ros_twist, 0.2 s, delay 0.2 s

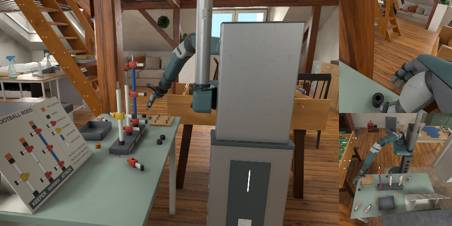R 608 534 75, -7 49 -87, 99 14 0, 44, tips 15 17 124, 21 76 125, 4 76 125. Base. Camera -954 154 504, 95 15 -28, 15 -99 0

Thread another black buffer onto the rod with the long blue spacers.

twist: {linear: {x: 0.001, y: 0.085, z: -0.079}, angular: {x: 0.00, y: 0.00, z: 0.07}}
gripper: {position: 0.044}
thumb: {thumb_x: 0.000, thumb_y: 0.000, thumb_z: 0.000}
index: {index_x: 0.000, index_y: 0.000, index_z: 0.000}
middle: {middle_x: 0.000, middle_y: 0.000, middle_z: 0.000}
cmd_vel: {linear: {x: 0.000, y: 0.000}, angular: {z: 0.00}}
